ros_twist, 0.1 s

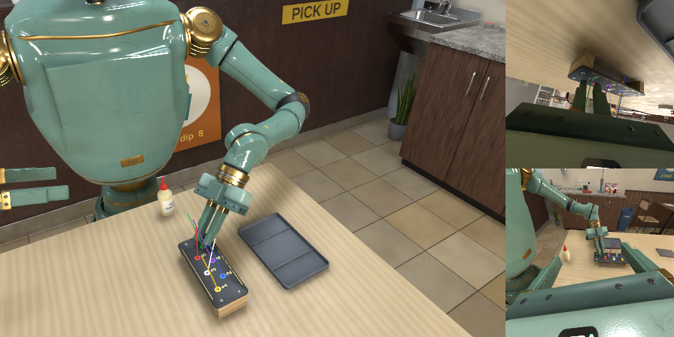R 457 -168 242, -6 96 -26, 95 13 27, 110. L 506 59 57, 32 -64 -70, 89 45 -1, 13. Camera 1029 -121 607, -72 40 -57, 48 88 1

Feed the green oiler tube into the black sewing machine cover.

right_twist: {linear: {x: 0.000, y: 0.000, z: 0.000}, angular: {x: 0.00, y: 0.00, z: 0.00}}
right_gripper: {position: 0.110}
left_twist: {linear: {x: -0.004, y: 0.022, z: 0.012}, angular: {x: 0.00, y: 0.00, z: 0.00}}
left_gripper: {position: 0.013}
